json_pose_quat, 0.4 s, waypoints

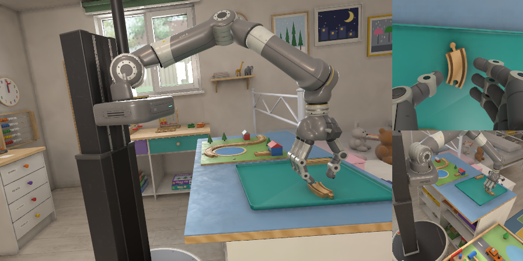R 684 -30 843, 0 0 -100, -95 -30 0, 49, tips 0 -37 176, 30 35 178, 0 35 178, -30 35 178. Base. Camera 591 -783 1121, -34 92 -17, 94 33 -10
{"arm": {"position": [0.684, -0.030, 0.843], "rotation": [0.001, 0.808, -0.590, -0.001], "gripper": 0.049, "thumb": [0.000, -0.037, 0.176], "index": [0.030, 0.035, 0.178], "middle": [0.000, 0.035, 0.178], "ring": [-0.030, 0.035, 0.178]}, "base": [0.000, 0.000, 0.000]}

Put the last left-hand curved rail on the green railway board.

{"arm": {"position": [0.683, -0.028, 0.805], "rotation": [0.001, 0.808, -0.589, 0.001], "gripper": 0.050}}
